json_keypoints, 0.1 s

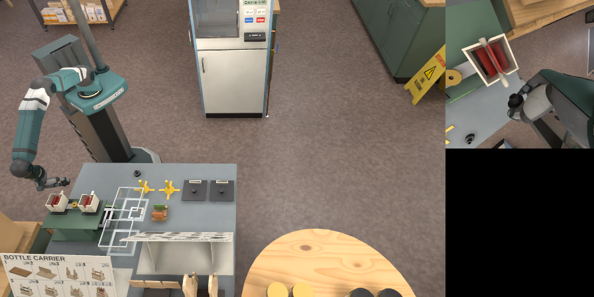R 415 -433 964, 20 71 -68, -62 -45 -65, 18, tips 15 23 124, 15 69 125, 7 44 63. Base. Camera 1501 -547 2067, -43 48 -76, 79 61 -5
{"arm": {"points": [391.1, -518.3, 1045.3, 426.8, -424.8, 976.4, 403.2, -442.1, 951.4], "thumb": [15.2, 23.0, 124.1], "index": [15.1, 69.0, 125.2], "middle": [6.6, 44.1, 63.4]}, "base": [0.0, 0.0, 0.000]}

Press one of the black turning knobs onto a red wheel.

{"arm": {"points": [400.5, -531.2, 1036.4, 432.0, -441.4, 962.4, 417.5, -452.0, 947.1], "thumb": [16.7, 42.0, 119.2], "index": [17.7, 50.6, 119.7], "middle": [6.6, 44.1, 63.3]}, "base": [0.1, 0.0, 0.000]}
